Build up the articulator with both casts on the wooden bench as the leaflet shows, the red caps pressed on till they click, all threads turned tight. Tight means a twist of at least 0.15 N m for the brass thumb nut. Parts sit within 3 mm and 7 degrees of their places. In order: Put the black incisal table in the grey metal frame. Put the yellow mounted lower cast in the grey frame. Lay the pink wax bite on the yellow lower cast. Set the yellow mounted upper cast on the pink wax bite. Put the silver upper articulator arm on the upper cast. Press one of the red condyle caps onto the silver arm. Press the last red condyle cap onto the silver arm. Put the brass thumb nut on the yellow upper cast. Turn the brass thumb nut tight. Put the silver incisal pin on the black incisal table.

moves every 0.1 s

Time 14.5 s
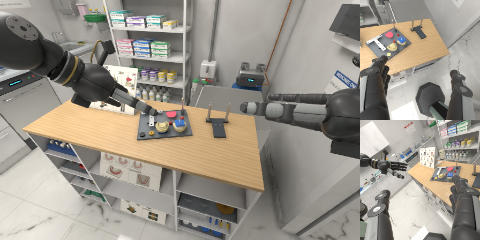C539 R541544311428529563569540560126t500425645i523574647m500574647r477574647e640574243 L469556337552573545574489433126t500576645i523426647m500426647r477426647e369516265

R500499499 L500499499
R502503499499500499500
R508518499493501497500
R519540498485502493500
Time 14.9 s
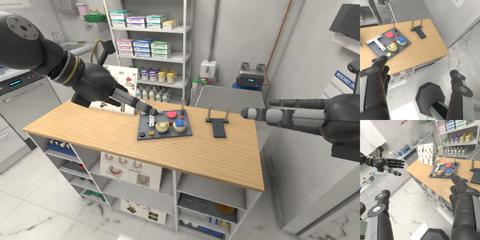C539 R543547311429533562570541558126t500425645i523574647m500574647r477574647e640573241 L470556337552573545574489433126t500576645i523426647m500426647r477426647e369516265

R531558494477503490500e509490472
R540567485471505490500e510485464
R543566476469505491500e508485465 L500499498
R538553473472505493500e505487473
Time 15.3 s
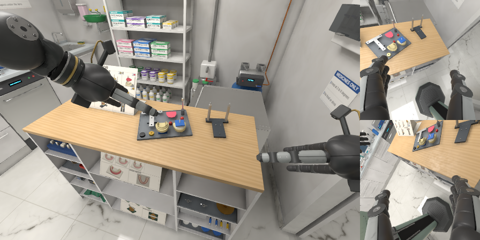C539 R561578303440567543580551532126t500425645i523574647m500574647r477574647e644569227 L469556337552573545574489433126t500576645i523426647m500426647r477426647e369516265

R526534477480504495500e503488482
R513516487490502497500e501495492
R503504495497500499500e500500501
hold
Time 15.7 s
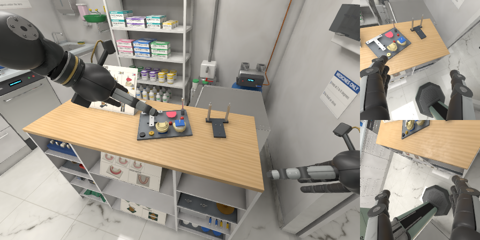C539 R566585299443575535582552522126t500425645i523574647m500574647r477574647e645565221 L470556338551573545574489433126t500576645i523426647m500426647r477426647e369516265

hold
hold
hold
hold
R500499498
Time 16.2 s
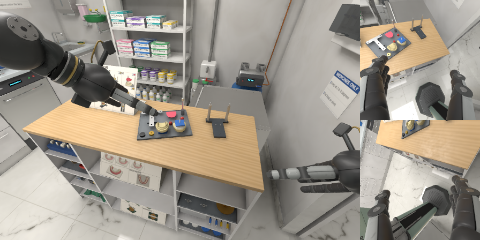C539 R566585299443575535582552522126t500425645i523574647m500574647r477574647e645566221 L469556337551573545574489433126t500576645i523426647m500426647r477426647e369516265

hold
R499499498
hold
hold
hold
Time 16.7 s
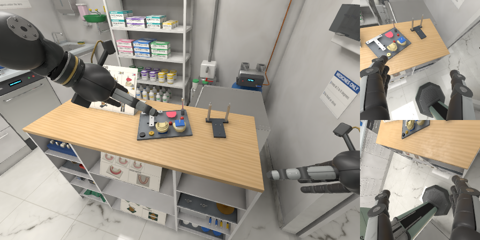C539 R566585298443575535582552522126t500425645i523574647m500574647r477574647e645565221 L470556337551573545574489433126t500576645i523426647m500426647r477426647e369516265

R500495499e500495501 L499495499e500495500
R500487499e500487501 L499487499e500487500
R500479498e500481502 L500478498e501480500
R499474498e500480505 L500474498e502477499
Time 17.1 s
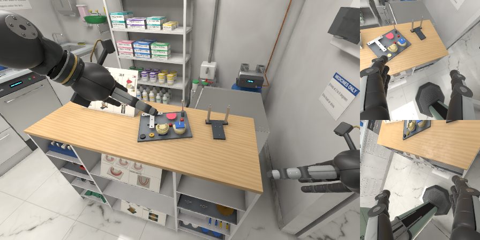C539 R566584298443575535582552522126t500425645i523574647m500574647r477574647e645565221 L469555337552573545574489433126t500576645i523426647m500426647r477426647e369516264

R499477498e500481505 L500477498e501478500
R500479499e500481503 L500479499e500479501
R500479499e500480502 L499479499e500479501
R500480499e500479500 L499480499e500479501
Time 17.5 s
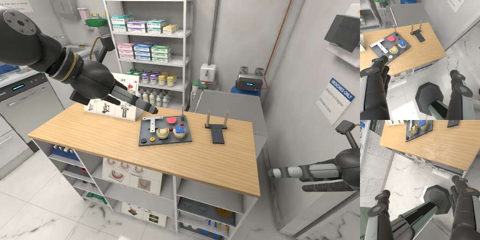C539 R566583298443575535582552522126t500425645i523574647m500574647r477574647e645564222 L470554337551573545574489433126t500576645i523426647m500426647r477426647e369514264

R499486499e500480497 L499485499e499482502
R499493499
R500498498
hold
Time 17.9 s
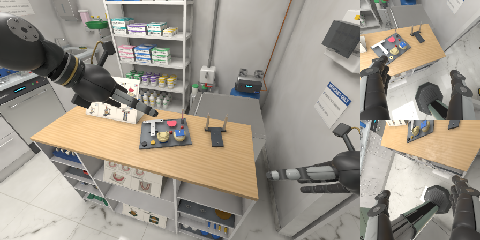C539 R566585298443575535582552522126t500425645i523574647m500574647r477574647e645565221 L469556338552573545574489433126t500576645i523426647m500426647r477426647e369517265

L500498499
hold
B501500500
B507499500
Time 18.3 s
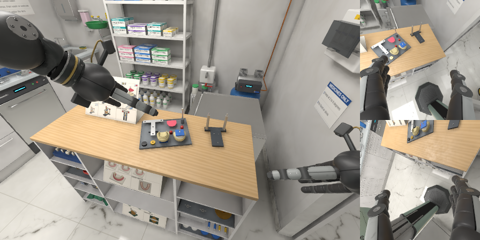C539 R566584298443575535582552522126t500425645i523574647m500574647r477574647e645565221 L469556338552573545574489433126t500576645i523426647m500426647r477426647e369516265

B517497499
B529495498
B539494497
B547493496
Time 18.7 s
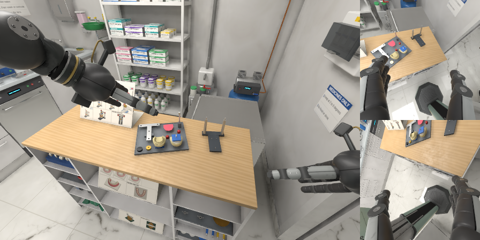C538 R566584299444575535583552523126t500425645i523574647m500574647r477574647e646565223 L470555338552572546574489433126t500576645i523426647m500426647r477426647e370516267

B552492496
R500500501 B554491496
B553491497
B549492497
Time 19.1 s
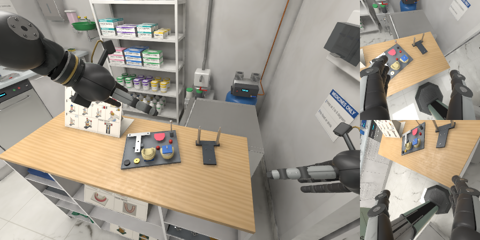C539 R566585298443575535582552522126t500425645i523574647m500574647r477574647e643565218 L469556337551573545574489433126t500576645i523426647m500426647r477426647e368516261

B544494497
B535495497
B525496498
B513498499
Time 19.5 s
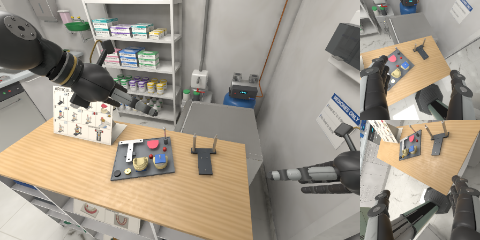C539 R565585297443575535582552522126t500425645i523574647m500574647r477574647e644565219 L469556337551573545574489433126t500576645i523426647m500426647r477426647e368516263

hold
hold
hold
hold
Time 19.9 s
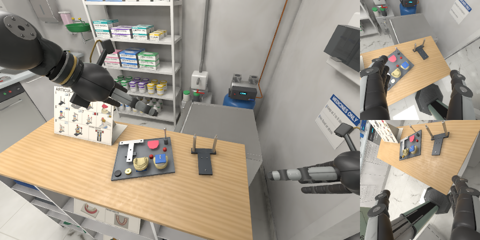C539 R566584298444575535583552523126t500425645i523574647m500574647r477574647e645565221 L469555337552572546574489433126t500576645i523426647m500426647r477426647e369517265

hold
hold
hold
hold
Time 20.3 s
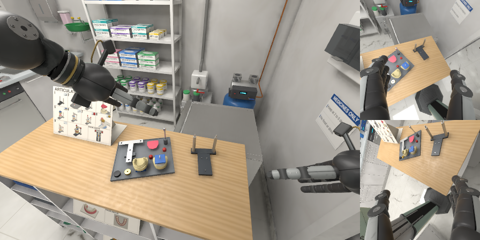C539 R566585298443575535582552522126t500425645i523574647m500574647r477574647e645565221 L469556337551573545574489433126t500576645i523426647m500426647r477426647e369516264

hold
hold
Li500498499r500498499
Li500491496r500491496
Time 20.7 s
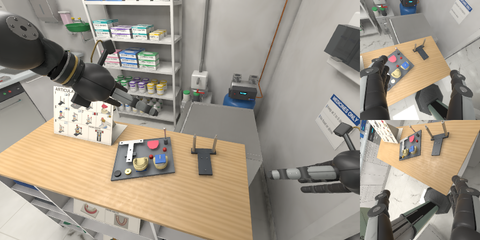C539 R566585298443575535582552522126t500425645i523574647m500574647r477574647e645565221 L469556338552573545574489433126t500576645i523425646m500426647r477425646e369516265

Li500483491r500483491
Li500481489r500481489
Li500481487r500481487
Li500486490r500486490
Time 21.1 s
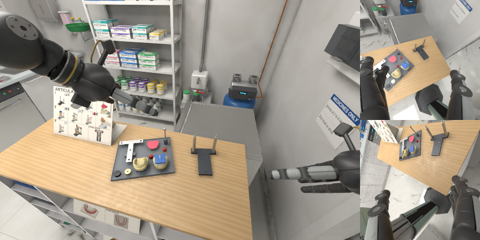C539 R566585298443575535582552522126t500425645i523574647m500574647r477574647e645565221 L469556337551573545574489433126t500576645i523405635m500426647r477405635e369516265

Li500492494r500492494
hold
hold
hold
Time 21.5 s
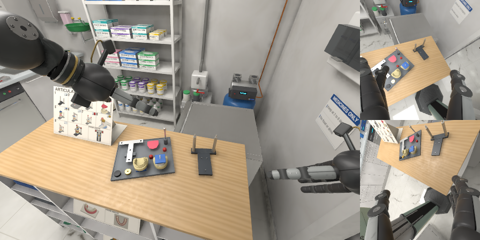C539 R566585298443575535582552522126t500425645i523574647m500574647r477574647e645565221 L469556338551573545574489433126t500576645i523397629m500426647r477397629e369516265

L498500500500499499500
L496500501499498498500
L494500503499497498500
L491500505498495497500e497505498
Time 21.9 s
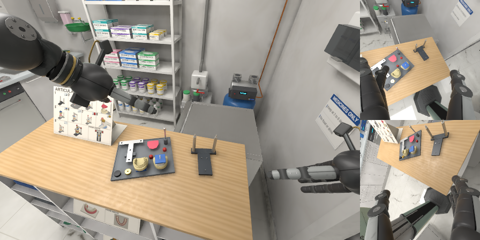C539 R566585298443575535582552522126t500425645i523574647m500574647r477574647e645565221 L468556339552572546576486436126t500576645i523397629m500426647r477397629e368518265

L489501507498494495500e495509497
L488502508497493494500e494511498
L486503509496491493500e493513498
L484505510496490492500e494516499
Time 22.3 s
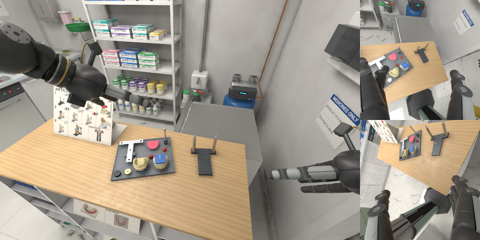C539 R566585298443575535582552522126t500425645i523574647m500574647r477574647e645565221 L462557343553569549581475447126t500576645i523397629m500426647r477397629e365523264

L484507511495490492500e492519500
L485510512494490491500e493520502
L486512513494489490500e494521502
L487514512493489490500e494524504
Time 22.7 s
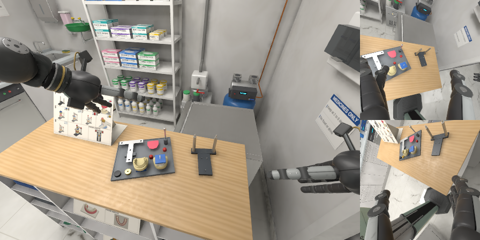C539 R566585298443575535582552522126t500425645i523574647m500574647r477574647e645565221 L456562349555566551583459463126t500576645i523397629m500426647r477397629e362533264

L488517511492489490500e496526507
L491520512491489490500e497527510
L496523512490490490500e498526512
L500527510489491490500e501527515
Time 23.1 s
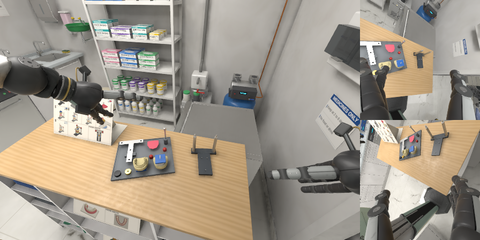C539 R566585298443575535582552522126t500425645i523574647m500574647r477574647e645565221 L453572355558565549580442482126t500576645i523397629m500426647r477397629e361544268

L504529509489492491500e502528518
L510530508488493492500e505528522
L515532507488493493500e508527525
Re501499500 L519533506488494495500e511524528
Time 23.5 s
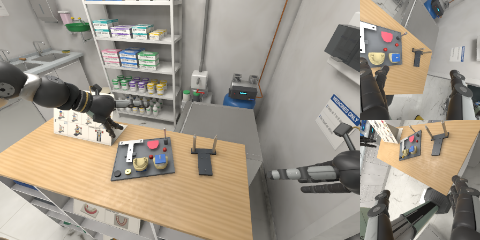C539 R566585298443575535582552522126t500425645i523574647m500574647r477574647e645565221 L458586359561567544573432502126t500576645i523397629m500426647r477397629e362556276

L523533504488496497500e513520532
L526530502488497499500e516516533
L528532499488497501500e518512533
L528531498490498503500e520508533
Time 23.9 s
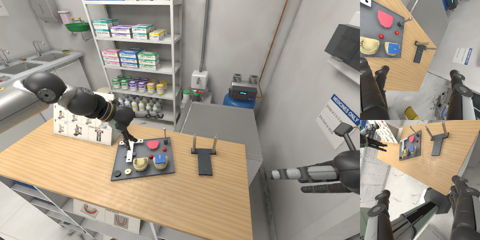C539 R566584298443575535582552522126t500425645i523574647m500574647r477574647e645565220 L468598360560572535572432517126t500576645i523397629m500426647r477397629e369563290

L527530497491498504500e522504533
L525530497492498506500e524499533
L522529496493498509500e525495532
L518526497495498510500e526489531
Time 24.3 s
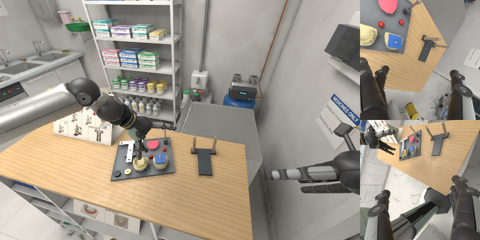C539 R566585298443575535582552522126t500425645i523574647m500574647r477574647e645565220 L480614359550582526578444527126t500576645i523397629m500426647r477397629e379563303

L513524498496498512500e526486528
L507522500498498513500e526483526
L501520501499498514500e526480522
L495518504501497514500e527479520
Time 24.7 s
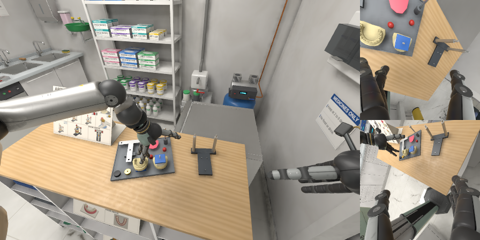C539 R566584298443575535582552522126t500425645i523574647m500574647r477574647e645565220 L482623360533591525586461531126t500576645i523397629m500426647r477397629e389555314

L491513507502497514500e525478517
L487510509503496515500e524476515
L483507511505496515500e523475512
L480502513506496514500e522475509
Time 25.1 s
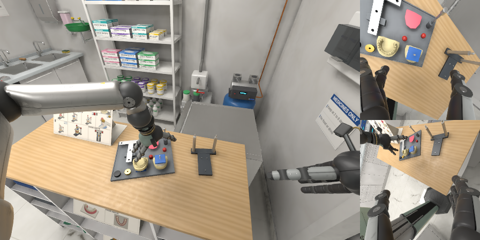C539 R566585298443575535582552522126t500425645i523574647m500574647r477574647e645565220 L475628365511594531591478535126t500576645i523397629m500426647r477397629e399545320

L478499514506495513500e521476507
L477496514506495513500e520477506
L477494515507496512500e518479504
L478492514507496511500e515480502
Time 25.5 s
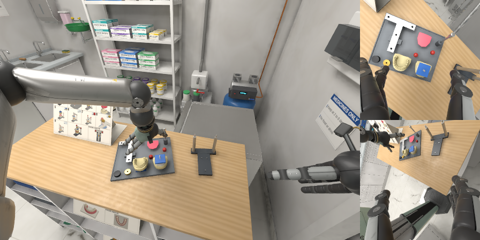C539 R566585298443575535582552522126t500425645i523574647m500574647r477574647e645565220 L465626372491591540591491539126t500576645i523397629m500426647r477397629e406535322

L479490513506496509500e514483501
L481490511506496508500e512485501
L483491509505497507500e512488501
L486491508504498506500e509490500
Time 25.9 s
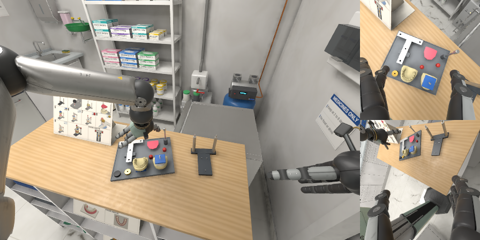C539 R566585298443575535582552522126t500425645i523574647m500574647r477574647e645565220 L458623377480587546590497543126t500576645i523397629m500426647r477397629e411528321

L489493506503498504500e507492500
L492495503502499503500
L495497501
hold
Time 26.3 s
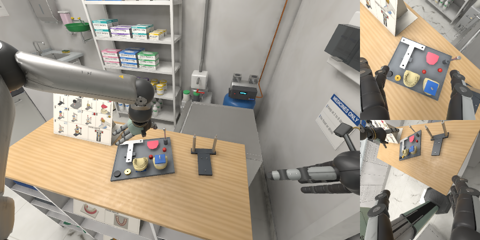C539 R566585298443575535582552522126t500425645i523574647m500574647r477574647e645565220 L455621379476584548590500545126t500576645i523397629m500426647r477397629e412526321

L499499499
hold
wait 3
L499499498
hold
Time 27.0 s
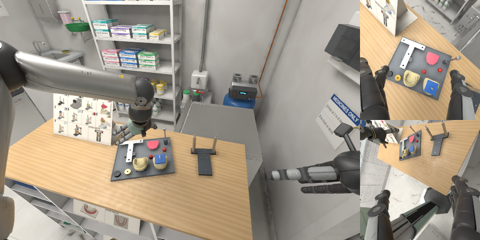C539 R566585298443575535582552522126t500425645i523574647m500574647r477574647e645565220 L455620379476584548590500545126t500576645i523397629m500426647r477397629e412526321

hold
L496502497499498499500t500499500m500501500
L492507494497496498500t500496500m500505500
L486513491495494497500t500492500m500508500
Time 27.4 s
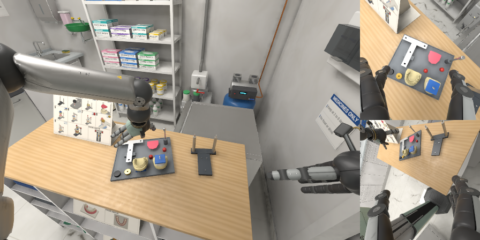C539 R566585298443575535582552522126t500425645i523574647m500574647r477574647e644565220 L453623377475586545588500548125t500573645i523397629m500430647r477397629e411527321

L481518488492492495500t500490500m500510500
L477523485490490494500t500489500m500510500
L474525483489488493500t500491500m500510500
L473526483490488492500t500493500m500510500
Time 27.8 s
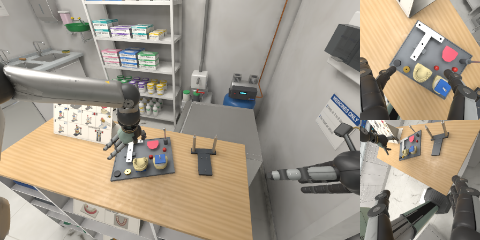C539 R566585298443575535582552522126t500425645i523574647m500574647r477574647e645565220 L444632372477593530580500559103t500562646i523397629m500441647r477397629e403533319

L474526483490488491500t500494500m500511500
L474526483490488491500t500494499m500511500
L474526482490488491500t500493499m500511500
L474526483491488490500t500492499m500511500
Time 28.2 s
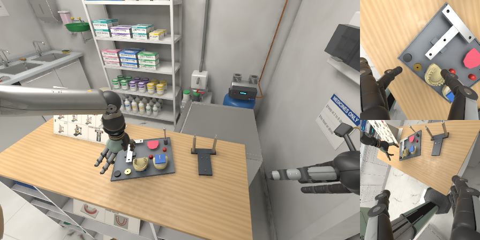C539 R566585298443575535582552522126t500425645i523574647m500574647r477574647e645565220 L432645363488599510567501574080t500554645i523397629m500456647r477397629e392541314

L474527483492489490500t500492500m500511500e476522484
L477527486493490491500t500491500m500512500e480522486
L483526489495492493500t500491500m500511500e486521490
L491520493t500491500m500505500e494516496
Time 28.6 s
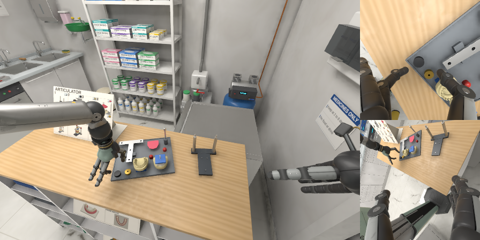C539 R566585298443575535582552522126t500425645i523574647m500574647r477574647e645565220 L424657358499600500556501583057t500544645i523397629m500469647r477397629e383550308

L497513496499499499500t500491500m500504500e499511500
L501505499t500491500
Lt500489500
Lt500497499m500507498
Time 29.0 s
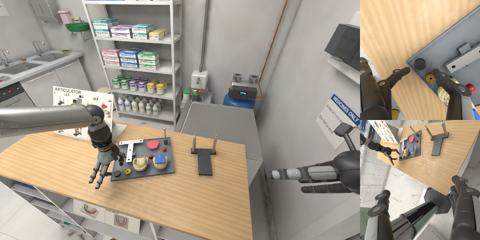C539 R566584298443575535582552522126t500425645i523574647m500574647r477574647e645565220 L423659358499600499556501583044t500534645i523397629m500472647r477397629e382552308

Lt500488497i500503502m500522493r500503502
Lt500498500i500501500m500499500r500501500
L499501499t500497500m500499501
L500503499t500500501i500498498m500489503r500498498
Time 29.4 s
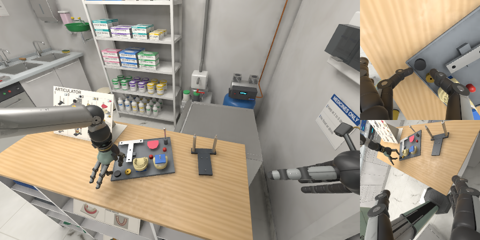C539 R566584298443575535582552522126t500425645i523574647m500574647r477574647e645565220 L423660358499600500556501583034t500530644i523399630m500478646r477399630e383553308

L500504498
L500504498i500499500r500499500
L499505498
L500505499
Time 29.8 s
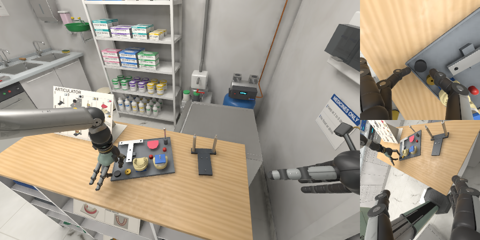C539 R566584298443575535582552522126t500425645i523574647m500574647r477574647e645565220 L423662357499600499556501583038t500529645i523397629m500473647r477397629e383553308

L500505499
L500505499
L500504499
L500504499
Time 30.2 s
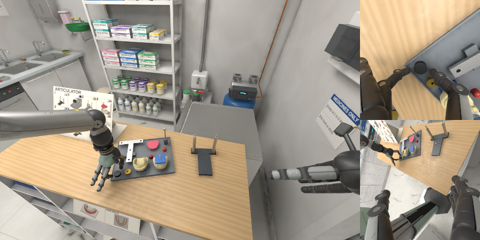C539 R566584298443575535582552522126t500425645i523574647m500574647r477574647e645565220 L424664357499600500556501583038t500529645i523398629m500473647r477398629e383554308

L499505499
L499505499
L500505499
L500504499
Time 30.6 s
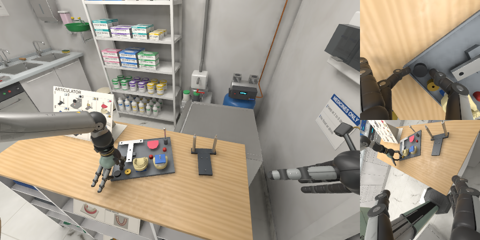C539 R566584298443575535582552522126t500425645i523574647m500574647r477574647e645565220 L423667358499600500556501583038t500529645i523398629m500473646r477398629e384555309

L500504498
L500505498
L500498499
Lm500497501
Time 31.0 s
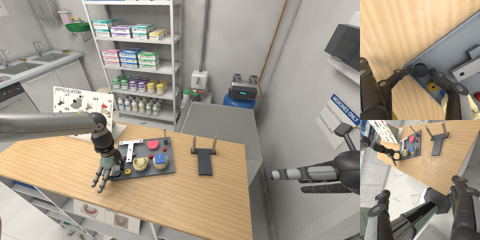C539 R566585298443575535582552522126t500425645i523574647m500574647r477574647e645565220 L423667358499600500556501583038t500529645i523398629m500473646r477398629e384556309

L499499499
Lm500499500
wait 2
L500499500t500499500m500501500
L501499501t500497500m500504500
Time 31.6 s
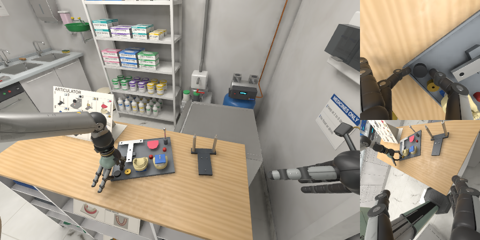C539 R566584298443575535582552522126t500425645i523574647m500574647r477574647e645565220 L423667358499600500556501583037t500529645i523398629m500474646r477398629e384556309

Lt500491498i500502502m500514496r500502502
L501499500t500483495i500505504m500525491r500505504
Lt500501500i500499499m500496501r500499499
Lt500503501m500493502
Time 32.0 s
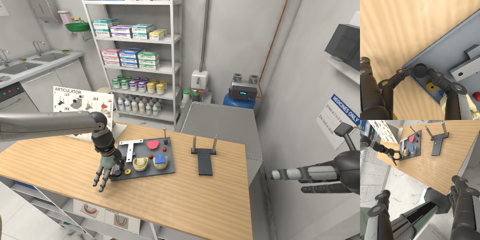C539 R566584298443575535582552522126t500425645i523574647m500574647r477574647e645565220 L424667358499600500556501583029t500525644i523400631m500478646r477400631e384556310

Lm500492502
Li500499499m500496501r500499499
Lm500499500
L500501499m500501500
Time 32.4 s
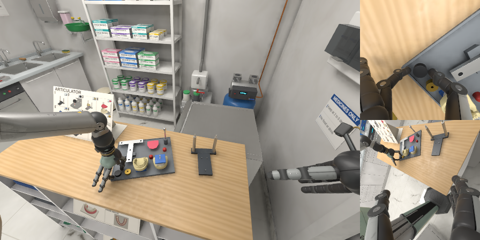C539 R566584298443575535582552522126t500425645i523574647m500574647r477574647e645565220 L424667358499600500556501583036t500527645i523398629m500473647r477398629e385556310

L500502499
L500502499m500501500
L500499499
hold
hold
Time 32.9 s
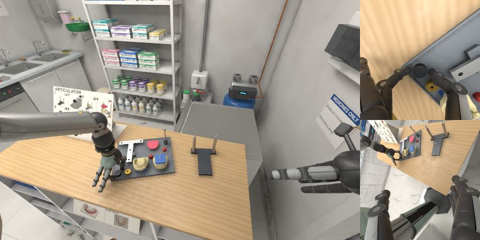C539 R566584298443575535582552522126t500425645i523574647m500574647r477574647e645565220 L424667358499600500556501583035t500527645i523398629m500474647r477398629e385556310

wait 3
Lt500497500m500503500
Lt500495500m500505500
Lm500505500
Lt500495500m500505500
Lt500498499m500503499
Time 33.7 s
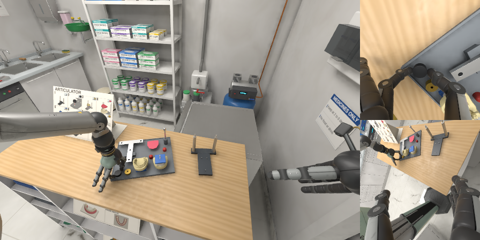C539 R566584298443575535582552522126t500425645i523574647m500574647r477574647e645565220 L424667358499600500556501583029t500524645i523398629m500477647r477398629e385556310

Lt500495498i500502502m500508497r500502502
Lt500492497i500506505m500513495r500506505
Lm500513495
L499498499t500491498i500506505m500513496r500506505
